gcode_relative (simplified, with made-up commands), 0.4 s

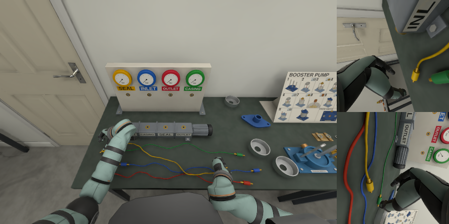R 263 -282 66, 17 -75 -65, 97 22 -1, 28, tips 13 11 105, 13 65 105, 5 37 62. L 427 283 65, -38 59 -71, -85 -53 0, 28, tips 13 -10 105, 13 -65 105, 5 -36 62. Base. Head -6 47. Camera 88 -9 658, 65 -7 -75, -10 -99 0

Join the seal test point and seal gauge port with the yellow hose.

T1 G91 G1 X-0.7 Y0.1 Z-11.6 A-0.1 B0.0 C-0.5 S28.5
T2 G91 G1 X0.5 Y-0.5 Z-11.9 A0.0 B0.0 C0.0 S28.3
